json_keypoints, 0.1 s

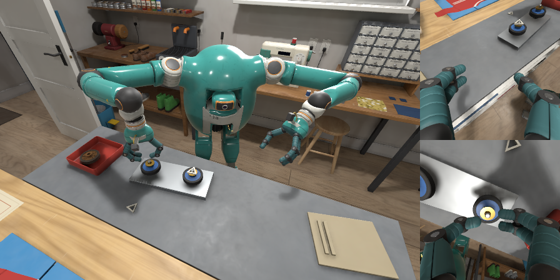R 440 -316 104, -1 1 -100, 10 -99 -1, 26, tips 0 -23 130, 12 21 131, -12 21 131. L 469 138 134, 40 -68 -61, -90 -41 -13, 85, tips 0 52 146, 12 -50 147, -12 -51 147. Base. Camera 964 -127 617, -76 6 -64, 7 100 1
{"right": {"points": [441.2, -316.4, 224.4, 437.9, -292.7, 104.6, 442.7, -338.8, 104.3], "thumb": [0.0, -22.8, 130.0], "index": [11.5, 20.6, 130.8], "middle": [-11.5, 20.9, 130.7]}, "left": {"points": [420.9, 219.5, 207.7, 421.0, 116.0, 127.4, 516.1, 159.3, 140.6], "thumb": [0.0, 51.9, 145.7], "index": [11.5, -50.3, 146.8], "middle": [-11.5, -50.6, 147.1]}, "base": [0.0, 0.0, 0.000]}

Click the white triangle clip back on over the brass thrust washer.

{"right": {"points": [473.6, -327.1, 216.4, 472.0, -303.2, 96.6, 473.5, -349.5, 96.3], "thumb": [0.0, -22.9, 130.1], "index": [11.5, 20.9, 130.8], "middle": [-11.5, 21.2, 130.6]}, "left": {"points": [421.6, 219.5, 207.4, 421.4, 115.9, 127.1, 516.9, 159.5, 140.4], "thumb": [0.0, 52.1, 145.7], "index": [11.5, -50.7, 146.8], "middle": [-11.5, -50.9, 147.0]}, "base": [0.1, 0.1, 0.000]}
